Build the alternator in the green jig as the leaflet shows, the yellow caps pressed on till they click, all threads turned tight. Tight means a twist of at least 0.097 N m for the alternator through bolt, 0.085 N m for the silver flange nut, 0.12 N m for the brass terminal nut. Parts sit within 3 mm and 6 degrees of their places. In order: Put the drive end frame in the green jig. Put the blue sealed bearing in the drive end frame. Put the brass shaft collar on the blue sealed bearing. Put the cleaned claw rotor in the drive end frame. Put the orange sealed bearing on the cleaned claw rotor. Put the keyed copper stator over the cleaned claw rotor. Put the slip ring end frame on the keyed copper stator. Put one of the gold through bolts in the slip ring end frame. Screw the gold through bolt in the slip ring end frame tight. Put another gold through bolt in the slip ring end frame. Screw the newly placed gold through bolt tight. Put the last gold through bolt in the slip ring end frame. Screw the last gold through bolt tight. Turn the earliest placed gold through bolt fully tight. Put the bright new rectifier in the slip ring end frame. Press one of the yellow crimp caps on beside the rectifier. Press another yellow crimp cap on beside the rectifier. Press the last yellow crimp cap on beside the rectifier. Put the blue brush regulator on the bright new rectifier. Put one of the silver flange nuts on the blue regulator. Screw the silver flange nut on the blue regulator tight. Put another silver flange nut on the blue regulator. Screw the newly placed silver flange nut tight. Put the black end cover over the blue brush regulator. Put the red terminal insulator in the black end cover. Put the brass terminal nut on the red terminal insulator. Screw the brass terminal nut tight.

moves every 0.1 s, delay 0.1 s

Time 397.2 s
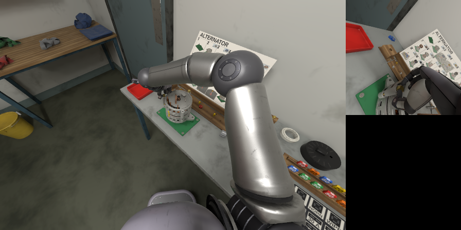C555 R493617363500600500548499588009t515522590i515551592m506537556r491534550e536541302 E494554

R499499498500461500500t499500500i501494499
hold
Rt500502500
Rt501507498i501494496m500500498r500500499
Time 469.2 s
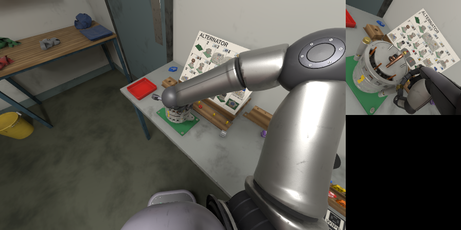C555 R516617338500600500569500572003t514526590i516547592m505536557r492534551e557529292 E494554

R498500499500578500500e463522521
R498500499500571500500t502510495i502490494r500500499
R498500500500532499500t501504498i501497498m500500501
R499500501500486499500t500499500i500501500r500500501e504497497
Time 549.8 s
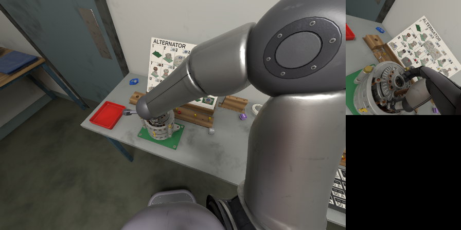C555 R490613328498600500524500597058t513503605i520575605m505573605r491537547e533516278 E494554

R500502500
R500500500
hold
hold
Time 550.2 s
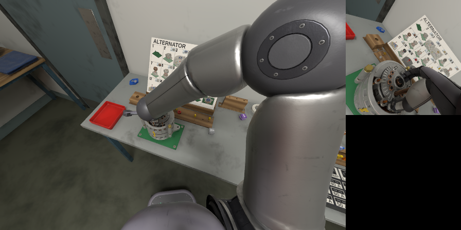C555 R490614328498600500524500597058t512503605i520575605m505573605r491537547e532517279 E494554

Rt501519499i499491500m500491499
Rt500501500i500501500m500500501
Rt500499500i500502500m500502500
Rt500498500i500503500m500503500
Rt500497500i500504500m500504500
Rt500495500i500507500m500507500r500499502
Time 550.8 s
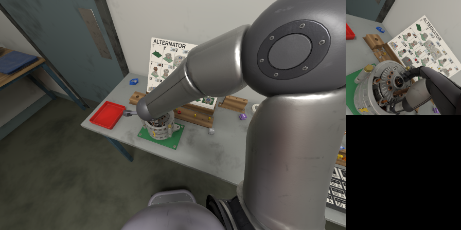C555 R490614328498600500524500597063t512500604i520576606m505575605r491537547e532517279 E494554

Rt501497500i500508500m500508500r500499504
Ri500508499m501509500r500499504
Ri500508498m501509499r500499505
Rt500501500i500508498r500499504
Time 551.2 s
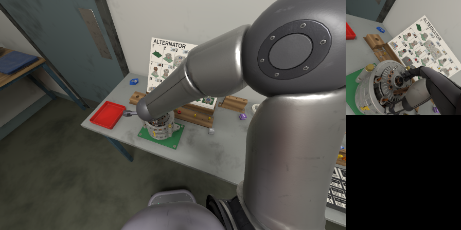C555 R490614328498600500524500597069t512497604i520579606m504578606r491535550e533517279 E494554

R500491503i500509498m501509499r500499504
R500474503i499509498m502509499e517493494
R500458503e525490488
R500451501i500501499m501500500e528489486
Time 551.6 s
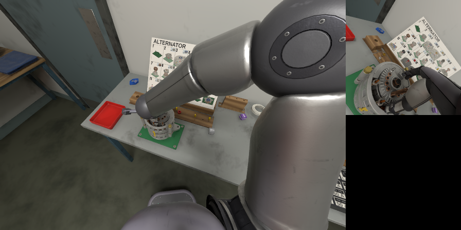C555 R490610328498600500524500597076t512498604i520587605m506586605r491534555e534516278 E494554

R500458499i500494501m499496501e522491487
R500473498m499495501
R499488499
Ri500498500
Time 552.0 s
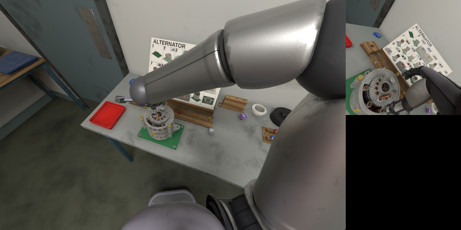C555 R490597328498600500524500597072t512498604i520582605m506583605r491534555e541513274 E494554

Rm500499500
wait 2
Rt500499500i499501500m499495499
Rt500497500i497504500m499477493
Rt500494499i495507499m499460475
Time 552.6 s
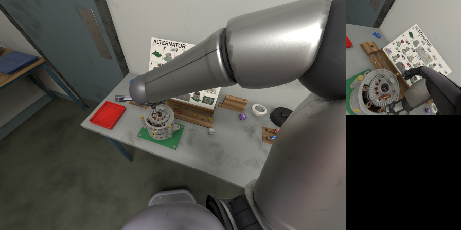C555 R490597328498600500524500597071t512497604i519581605m505581605r491534555e542513274 E494554

Rt500493499i494506499m500462462
Ri496504499
hold
Rm501498494
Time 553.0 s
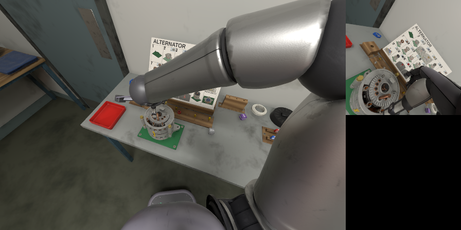C555 R490597328498600500524500597061t512490603i513589604m505538571r491534555e542513274 E494554

Rm500500495
R501501501500498500500t501504501i500496501
R511510507500491500500t501512501i500489501
R524522514500482500500t501513501i500487501
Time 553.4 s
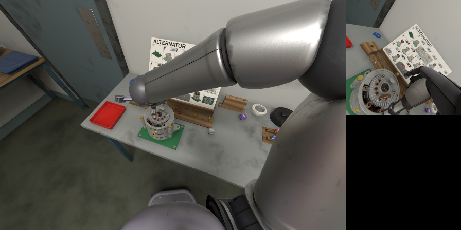C555 R490597328498600500523500597060t512490603i513588604m505537563r491534555e542513274 E494554

R536533521500474499500t500513500i500486500e535512516
R542539524500470499500t500512500i500487500e542517520
R544541525500468499500t499513500i499487500
R544542525500467500500t500514500i500487500
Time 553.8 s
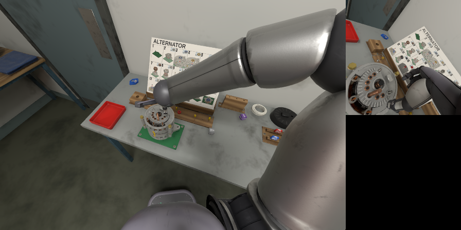C555 R499605334498600500500500600036t513506604i513571605m505537562r491534555e551516278 E494554

R544542524500466500500t500511500i500488500
R545542524501466499500t500509500i500495500
R545542525501467499500t500502500i500495500
R545542526501467499500t500503500
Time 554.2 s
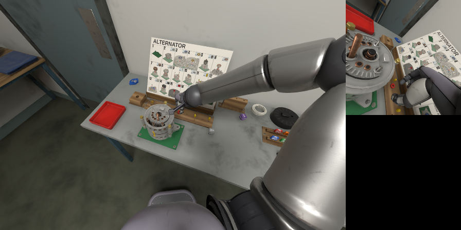C555 R513619342499600499463500593015t513520605i513558605m505536562r491534555e565524285 E494554

R544542526501467499500t500502499i500496499
R542540525501468499500t501514496i502486496m500500499r500500499e490527527
R537539521500471499500t500505499i500496499m501500500r500499500e496532527
R531535516500477499500t501514496i502487496m500500499r500500499e500534524
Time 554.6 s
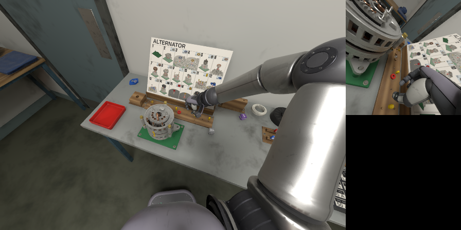C555 R528633351500600500432500573008t513524604i513552604m505536562r491534555e565532292 E494554

R520525509500485500500t500494502i499506502m500500501r500500501
Ri499507502
Rt499491503i498510503
hold
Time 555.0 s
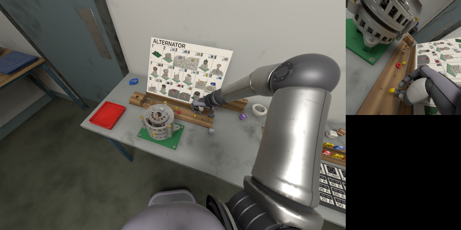C555 R536642355500600500418500558003t513527604i514550604m505536562r491534555e565541298 E494554

hold
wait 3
R498498500
hold
hold
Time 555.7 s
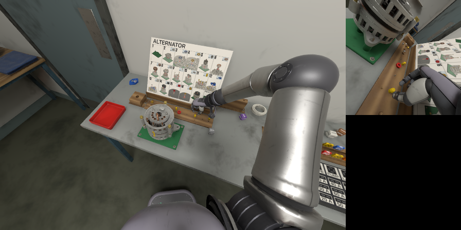C555 R536643356500600500418500557010t513523605i513555605m505537562r491534555e565541298 E494554

hold
hold
R499509499
R499518499
R499523499
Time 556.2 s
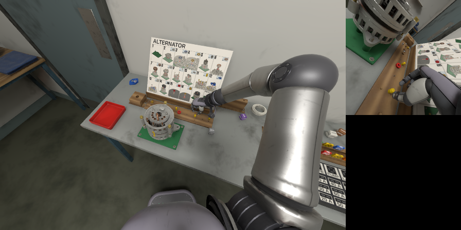C555 R536643356500600500418500557010t513523605i513555605m505537562r491534555e565541299 E494554

R499520499
R499512499
hold
R499501499
